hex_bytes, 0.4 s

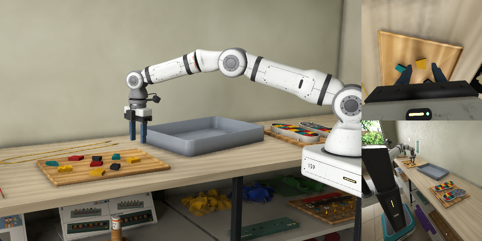R -158 398 1702, 0 100 0, 70 0 -71, 52. Base. Camera 492, 0 19 98, 100 -1 0

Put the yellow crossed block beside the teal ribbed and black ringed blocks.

78D7E394D8017FF8AA87E800800800
